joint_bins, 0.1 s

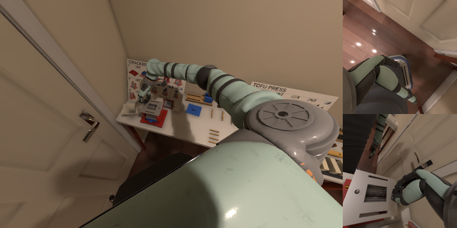R joints 62 33 -66 55 134 -80 -59, 513 -110 1020, -1 1 -100, -21 98 1, 17, tips 12 24 104, 18 52 105, 4 54 105. L joints -7 9 -22 31 92 -17 68, 161 205 618, 53 -68 -51, 27 -43 86, 81, tips 13 10 103, 18 -89 104, 3 -90 105. Torso joints 444. Base. Head -29 57. Camera 54 -33 1563, 47 -26 -84, -48 -88 0

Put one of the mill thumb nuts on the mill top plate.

129 122 129 118 130 123 122 7 128 128 128 128 128 128 128 128 128 128 128 128 128 128 128 128 255 128 128 128 128 128 128 128 128 128 128 128 128 128 128 128
